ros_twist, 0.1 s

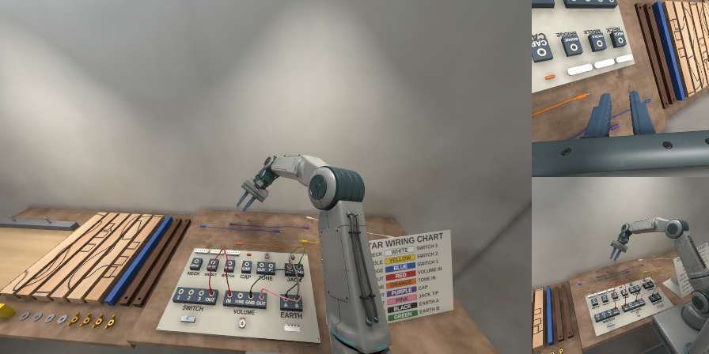R 595 291 257, -27 60 -75, 22 80 56, 21. Base. Camera 13 155 770, 85 5 -53, 6 -100 0

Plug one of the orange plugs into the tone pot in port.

twist: {linear: {x: -0.012, y: -0.019, z: -0.097}, angular: {x: -0.09, y: 0.36, z: -0.63}}
gripper: {position: 0.021}
cmd_vel: {linear: {x: 0.000, y: 0.000}, angular: {z: 0.00}}
